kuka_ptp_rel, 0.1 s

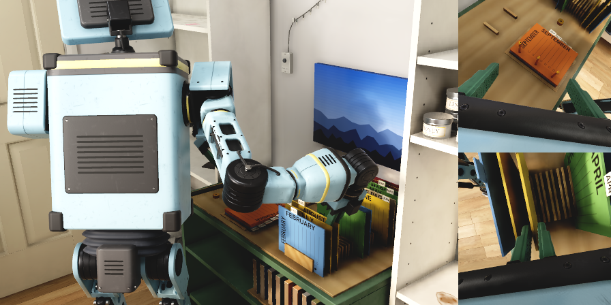R joints -53 11 79 108 -87 93 82, -64 -569 151, 32 26 -91, 63 -78 0, 12. L joints 82 -6 -86 74 -85 54 -45, 356 -246 176, -30 -65 -70, -91 41 1, 110. Torso joints 478. Base. Camera -1315 -407 817, 94 8 -34, 8 -100 -4

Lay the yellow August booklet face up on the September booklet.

R: PTP_REL {A1 0.46, A2 0.06, A3 -0.73, A4 -0.61, A5 -0.52, A6 -0.43, A7 -0.49}
R: GRIP(0.2)
L: PTP_REL {A1 -0.03, A2 -0.02, A3 0.00, A4 -0.06, A5 0.01, A6 0.01, A7 -0.04}
